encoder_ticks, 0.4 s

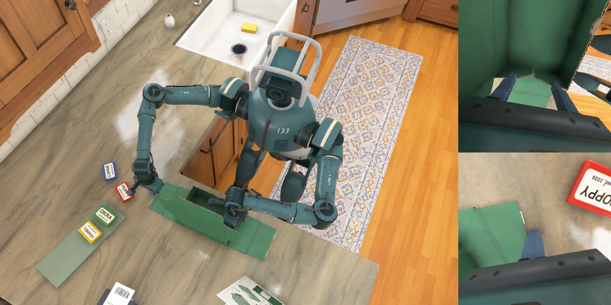R joints 112 50 -121 87 -75 77 -155, 509 -321 12, 0 0 -100, 10 -99 0, 0. L joints 93 22 -81 91 93 -100 -16, 465 55 76, -1 -1 -100, -100 -8 1, 72. Torso joints 346. Base. Camera 916 343 1402, -45 -30 -84, -53 85 -2
3323,2618,668,3038,1194,2929,289,0,3104,2296,1131,3080,3110,909,1863,72,346,0,0,2048

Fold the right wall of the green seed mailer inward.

3328,2610,675,3044,1200,2938,299,0,3096,2298,1123,3088,3102,918,1867,72,345,0,0,2048
